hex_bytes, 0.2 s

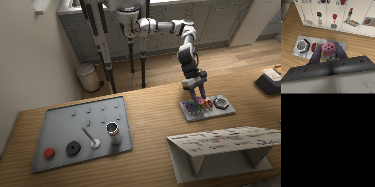R 287 538 389, 38 73 -57, -84 0 -55, 45. Base. Camera 1533, -1 78 62, 100 1 0

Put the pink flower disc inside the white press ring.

8445B98AB9077F76D8ACA800800800
